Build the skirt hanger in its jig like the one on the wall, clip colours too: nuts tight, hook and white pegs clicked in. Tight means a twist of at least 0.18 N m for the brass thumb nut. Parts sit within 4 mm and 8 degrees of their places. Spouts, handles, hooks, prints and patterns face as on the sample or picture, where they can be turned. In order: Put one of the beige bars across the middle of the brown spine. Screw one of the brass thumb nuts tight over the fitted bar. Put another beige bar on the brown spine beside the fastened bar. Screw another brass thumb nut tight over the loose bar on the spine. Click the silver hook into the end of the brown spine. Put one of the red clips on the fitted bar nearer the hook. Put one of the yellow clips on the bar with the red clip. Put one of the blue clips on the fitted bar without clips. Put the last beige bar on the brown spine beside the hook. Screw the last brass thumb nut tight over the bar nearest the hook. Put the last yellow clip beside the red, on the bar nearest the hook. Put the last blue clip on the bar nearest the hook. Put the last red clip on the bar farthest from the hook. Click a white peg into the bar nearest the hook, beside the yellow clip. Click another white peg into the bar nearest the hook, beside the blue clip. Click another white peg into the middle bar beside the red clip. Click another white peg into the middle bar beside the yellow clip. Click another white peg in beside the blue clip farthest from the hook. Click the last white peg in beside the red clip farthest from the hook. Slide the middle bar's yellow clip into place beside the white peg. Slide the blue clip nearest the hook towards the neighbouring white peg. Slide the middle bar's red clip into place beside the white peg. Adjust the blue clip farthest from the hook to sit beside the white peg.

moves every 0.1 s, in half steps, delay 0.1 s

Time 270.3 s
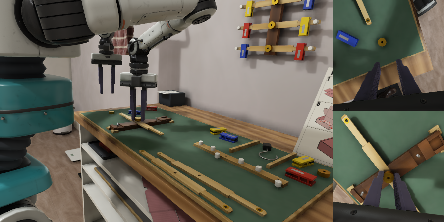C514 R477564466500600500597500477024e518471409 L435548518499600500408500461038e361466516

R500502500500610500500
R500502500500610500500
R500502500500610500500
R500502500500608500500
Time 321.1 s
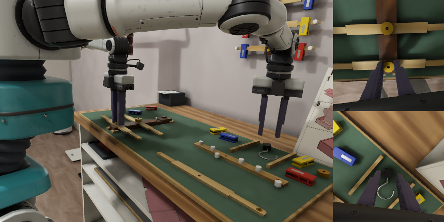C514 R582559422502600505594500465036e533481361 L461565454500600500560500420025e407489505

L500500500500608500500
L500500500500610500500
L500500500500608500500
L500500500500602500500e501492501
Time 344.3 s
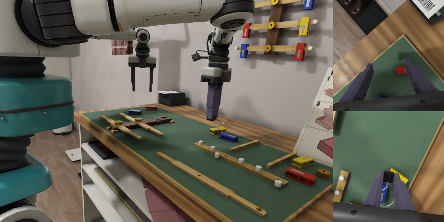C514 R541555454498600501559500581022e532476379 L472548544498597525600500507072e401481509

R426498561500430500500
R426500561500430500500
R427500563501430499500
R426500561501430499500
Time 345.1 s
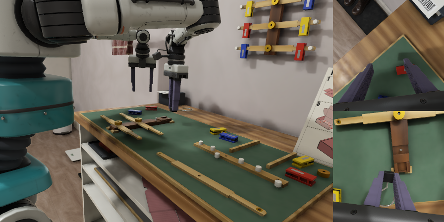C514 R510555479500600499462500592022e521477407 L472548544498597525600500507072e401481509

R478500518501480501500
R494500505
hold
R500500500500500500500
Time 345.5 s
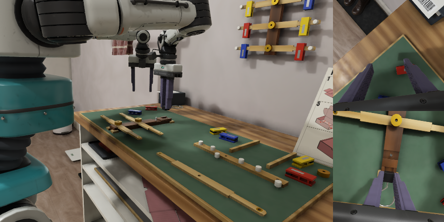C514 R503555485500600500441500580022e517478412 L472548544498597525600500507072e401481509

R500502500
R501520501
R501538501500498500500
R500540500
R500530500
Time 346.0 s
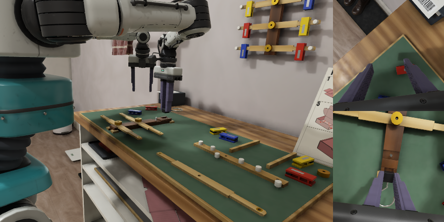C514 R503560486499600500440500580022e517480413 L472548544498597525600500507072e401481509

R500522500
R500516500
R500510500
hold
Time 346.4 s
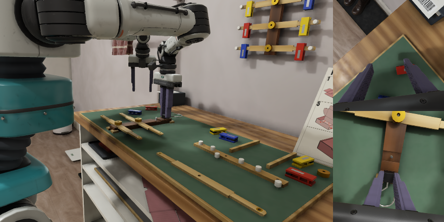C514 R503565486500600500440500580022e517483413 L472548544498597525600500507072e401481509

hold
R500504500500500500510
R500504500500500500507
hold
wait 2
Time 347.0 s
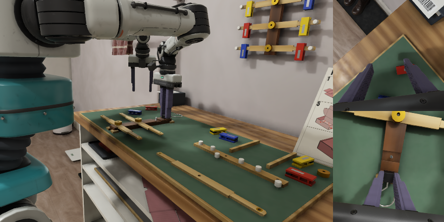C514 R503565486500600500440500580023e517483413 L472548544498597525600500507072e401481509

hold
R500496500
R500486500
R500476500
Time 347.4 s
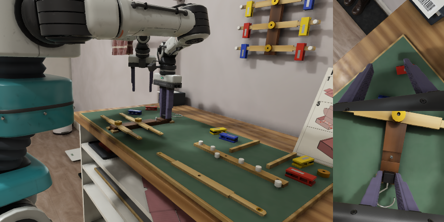C514 R503565486500600500440500580029e517483413 L472548544498597525600500507072e401481509

R500482500
hold
hold
R500500500500500500471
hold
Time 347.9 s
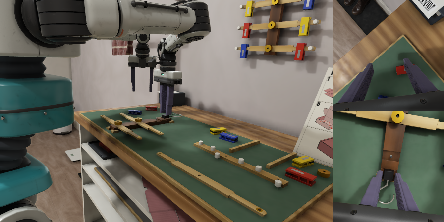C514 R503562486500600500440500580029e517481413 L472548544498597525600500507072e401481509

hold
hold
hold
hold
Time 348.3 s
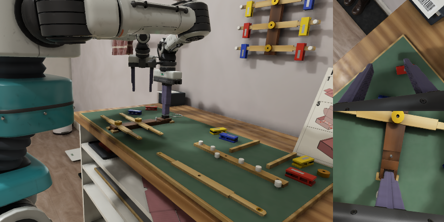C514 R503562486500600500440500580000e517481413 L472548544498597525600500507072e401481509

R500502500
R500506500
R500510500
R500508500
hold
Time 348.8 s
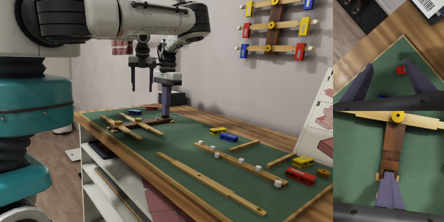C514 R503563486500600500440500580000e517482413 L472548544498597525600500507072e401481509

hold
R500516500
R501526499
R500536500
R500546500
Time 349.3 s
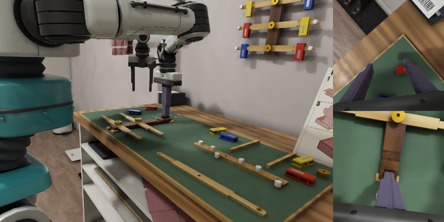C514 R503563486500600500440500580000e517482413 L472548543498597525600500507072e401481509

R500548500
R501546499
R503504503500500500510
R503504503500500500505
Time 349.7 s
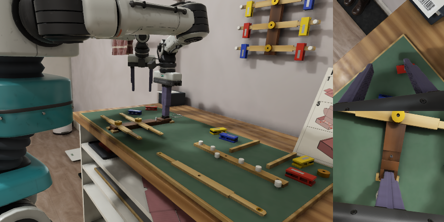C514 R503563486500600500440500580000e517483413 L472547543498597525600500507072e401481509

hold
hold
hold
hold
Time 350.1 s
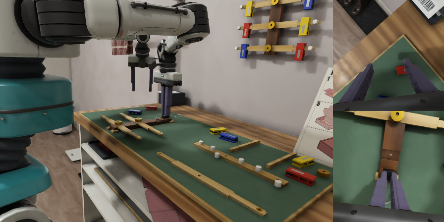C514 R503563486500600501440500580009e517483413 L472548544498597525600500507072e401481509

hold
R500506503500500500538 L500502500500500500466
hold
hold
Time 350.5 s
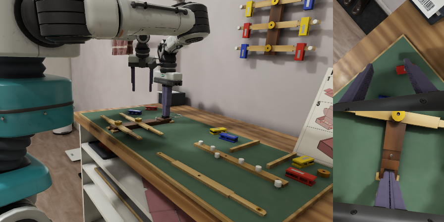C514 R503563486500600500440500580002e517482413 L472548544498597525600500507072e401481509

hold
hold
R501500499
R507486493 L501502499497492500500
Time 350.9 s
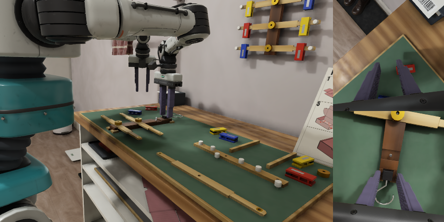C514 R503564486500600500440500580038e517483413 L472548544498597525600500507038e401481509

R522468485500504500500 L506506497493478498500
R548464466500508500500 L512512492487460498500
R576478443500512500500 L516516488483444497500
R597494428499514501500 L520518487482436492500
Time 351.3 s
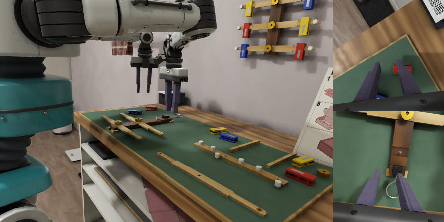C514 R511558481500600500443500582038e520480409 L474550543495598517596500530038e406483506

R606504423499514501500 L524516488482434489500
R605508421500516500500 L523518489482432487500
R603508423500516500500e524500429 L523518489486432485500
R591506434499514499500 L526518492488434484500e500510500
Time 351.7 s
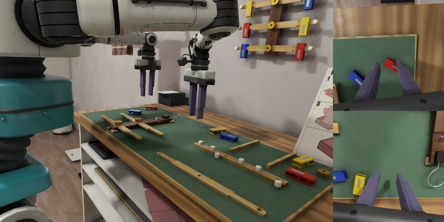C514 R534559464500600501453499588038e529481391 L479554540499600501568500573038e418486495

R570506449499510499500 L527516494489434483500
R545506466499506499500 L527514497492434480500
R522502485 L527514497495434480500
L523514498495440480500
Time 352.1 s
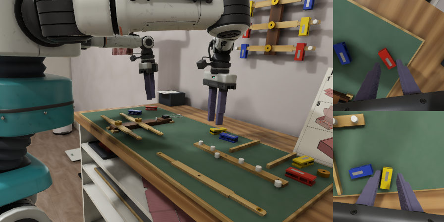C514 R548560454500600500459500591038e532481381 L485557538514599497524500597038e412489501

L518512499498452483500
L511508498499468490500
L506502497499486496500
hold
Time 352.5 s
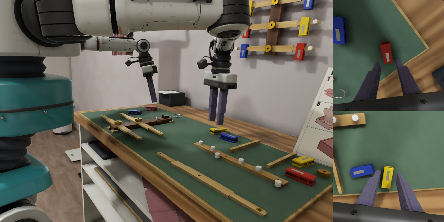C514 R548560454500600500459500591038e532481381 L489559538524597502493500600038e403493508

hold
L500522500500500500500e501506499
L500544500500498500500e503514497
L501548501
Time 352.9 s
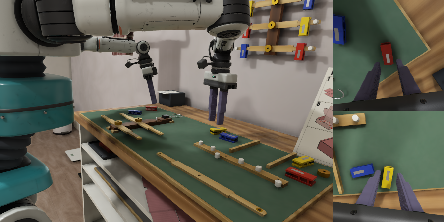C514 R548560454500600500459500591038e532481381 L489562538525597502492500600038e403494508

L501536501
L500522500
hold
hold
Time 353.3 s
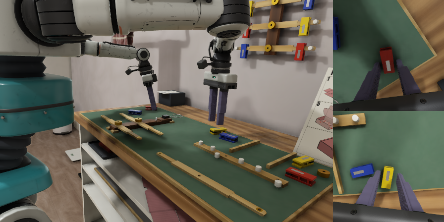C514 R548560454500600500459500591038e532481381 L489569538525597502492500600038e404497507

hold
L499498501500500500480
hold
L500500500
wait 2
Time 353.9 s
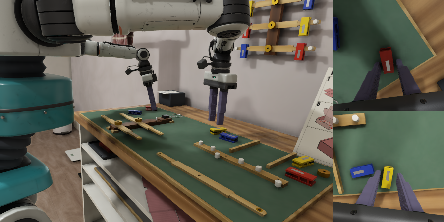C514 R548560454500600500459500591038e532481381 L489569538525597502492500600038e404497507

hold
L500486500
L500460500500500500493
L492442491500516500500
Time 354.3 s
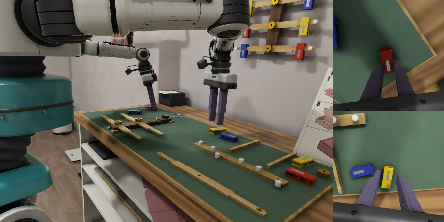C514 R548560454500600500459500591038e532481381 L489568538524597502492500600024e403497507

L477442475500542500500
L464458465500560500500
L460482460499568501500e464494517
L459500459499572501500e471502513
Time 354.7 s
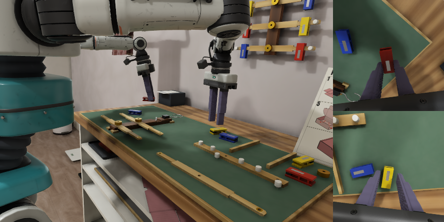C514 R548560454500600500459500591038e532481381 L484557533524597496519499598024e397492511

L459504459499572501500e474502510
L457504460499570501500
L457502460500570500500
L457504460500572500500
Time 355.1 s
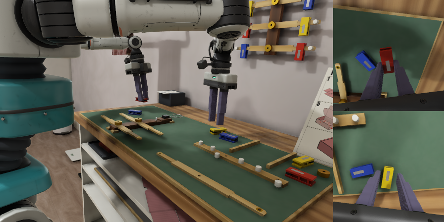C514 R548560454500600500459500591038e532481381 L475557524518597484567500574024e391493514

L456504462499572501500
L457504463499572501500
L456502465500570500500e490498504
L456502465500570500500e490494504
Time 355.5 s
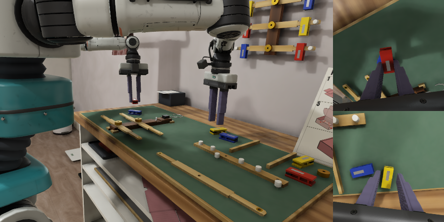C514 R548560454500600500459500591038e532481381 L466558516507597476596500527024e388495515

L456502465500572500500e491500503
L456504465499572501500e491498503
L456504467499570501500
L456502467500570500500
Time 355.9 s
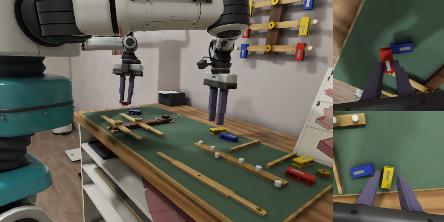C514 R548560454500600500459500591038e532481381 L456558508493597477596500473024e386494516

L457502466500570500500
L463504472499562501500
L471502481499548501500
L482500487499530501500
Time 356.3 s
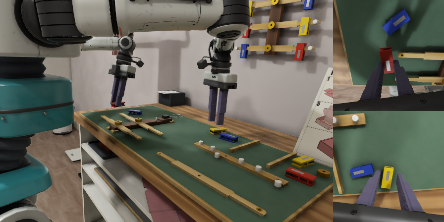C514 R548560454500600500459500591038e532481381 L447559501483597483570500429024e384494516

L493500493500512500500
hold
hold
L501522501
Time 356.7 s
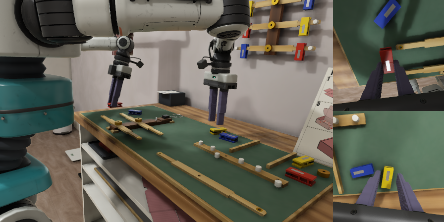C514 R548560454500600500459500591038e532481381 L444559499480597485560500420024e383494516

L503542500500500500500
L506542495
L509530489
L512516483e514504495
